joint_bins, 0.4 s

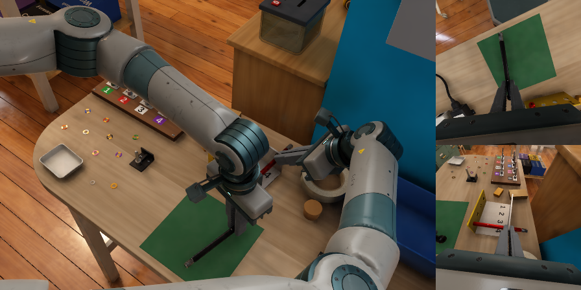R joints 67 36 -77 60 -63 67 -80, 727 -191 54, -1 68 -73, 100 1 0, 4. L joints 78 -14 -98 72 79 -81 81, 529 -230 46, 3 -1 -100, 12 99 0, 10. Torso joints 735. Camera 206 -481 799, 46 44 -77, 69 -72 1

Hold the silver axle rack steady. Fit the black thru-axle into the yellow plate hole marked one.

128 128 128 128 128 128 128 0 140 138 135 151 135 119 69 0 128
